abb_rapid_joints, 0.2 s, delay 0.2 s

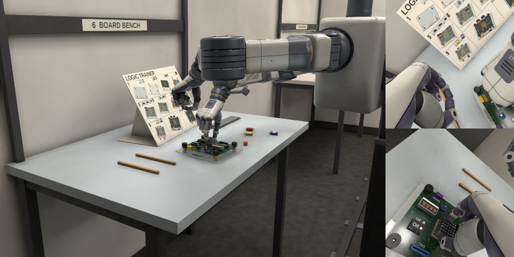R joints 71 0 -89 79 81 -52 -16, 448 213 52, 1 0 -100, -4 100 0, 14, tips 15 28 124, 15 68 125, 6 45 62, -10 43 56, -22 42 51. L joints 90 81 -93 130 58 -65 58, 469 311 161, -1 0 -100, -100 -1 1, 0, tips 17 -39 106, 19 -51 108, 7 -44 68, -10 -41 60, -22 -40 54. Torso joints 673. Base. Camera -324 1189 433, 64 -72 -27, -75 -66 0
T_ROB_R: MoveAbsJ [71.4,-0.5,-88.7,79.4,80.5,-51.9,-15.9], vmax, fine, tool0;
T_ROB_R: g_MoveTo 13.6;
T_ROB_R: Set_thumb [15.4,27.8,124.2];
T_ROB_R: Set_index [15.1,67.8,125.1];
T_ROB_R: Set_middle [6.5,45.0,62.4];
T_ROB_R: Set_ring [-10.4,43.1,55.6];
T_ROB_R: Set_little [-21.9,41.7,51.2];
T_ROB_L: MoveAbsJ [89.8,80.5,-93.2,130.3,57.9,-65.4,57.5], vmax, fine, tool0;
T_ROB_L: g_MoveTo 0.0;
T_ROB_L: Set_thumb [17.4,-39.0,105.6];
T_ROB_L: Set_index [19.2,-50.8,108.0];
T_ROB_L: Set_middle [6.9,-43.6,68.0];
T_ROB_L: Set_ring [-9.7,-41.4,60.1];
T_ROB_L: Set_little [-21.8,-40.0,54.4];
Set_torso [672.9];
Set_base [0.0,0.0,0.0];

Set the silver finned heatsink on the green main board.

T_ROB_R: MoveAbsJ [71.0,-0.7,-89.2,79.0,79.9,-51.6,-16.0], vmax, fine, tool0;
T_ROB_R: g_MoveTo 0.0;
T_ROB_R: Set_thumb [16.3,38.7,121.4];
T_ROB_R: Set_index [16.7,57.1,123.1];
T_ROB_R: Set_middle [6.5,45.0,62.3];
T_ROB_R: Set_ring [-10.2,42.6,55.7];
T_ROB_R: Set_little [-21.5,41.6,51.2];
T_ROB_L: Set_thumb [17.4,-42.0,104.6];
T_ROB_L: Set_index [20.0,-49.0,106.2];
T_ROB_L: Set_middle [6.9,-43.6,67.7];
T_ROB_L: Set_ring [-9.8,-41.3,59.5];
T_ROB_L: Set_little [-21.3,-40.4,54.1];
